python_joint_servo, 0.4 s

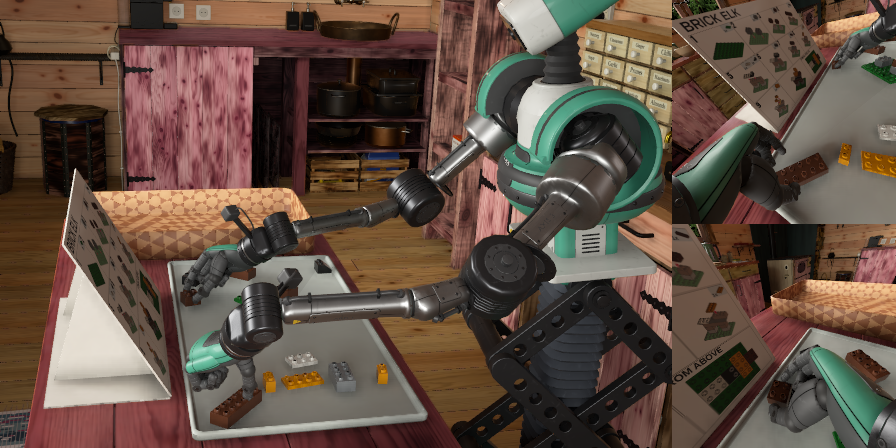R joints 47 4 -43 61 -20 -67 124, 697 -91 30, 59 26 -77, 41 -91 1, 23, tips 15 20 124, 15 73 126, 7 44 75, -10 40 66, -21 39 59. L joints 55 39 -31 48 87 -71 -39, 606 331 57, -18 -30 -94, -85 53 0, 29, tips 15 -16 124, 15 -77 125, 6 -43 74, -10 -40 66, -22 -39 59. Torso joints 246. Base. Camera 556 1507 711, -8 -95 -32, -100 7 4
right.servo_j([0.815, 0.070, -0.743, 1.066, -0.351, -1.162, 2.158])
right.gripper.move(0.023)
right.move_thumb(0.015, 0.020, 0.124)
right.move_index(0.015, 0.073, 0.126)
right.move_middle(0.007, 0.044, 0.075)
right.move_ring(-0.010, 0.040, 0.066)
right.move_little(-0.021, 0.039, 0.059)
left.servo_j([0.958, 0.685, -0.542, 0.845, 1.522, -1.240, -0.686])
left.gripper.move(0.029)
left.move_thumb(0.015, -0.016, 0.124)
left.move_index(0.015, -0.077, 0.125)
left.move_middle(0.006, -0.043, 0.074)
left.move_ring(-0.010, -0.040, 0.066)
left.move_little(-0.022, -0.039, 0.059)
torso.move(0.246)
base.move(0.000, 0.000, 0.000)

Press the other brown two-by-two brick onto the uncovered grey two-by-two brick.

right.servo_j([0.814, 0.067, -0.743, 1.054, -0.355, -1.150, 2.167])
right.gripper.move(0.015)
right.move_thumb(0.015, 0.024, 0.124)
right.move_index(0.015, 0.064, 0.126)
left.servo_j([0.958, 0.684, -0.542, 0.844, 1.523, -1.240, -0.686])
left.move_thumb(0.016, -0.016, 0.124)
left.move_middle(0.006, -0.044, 0.074)
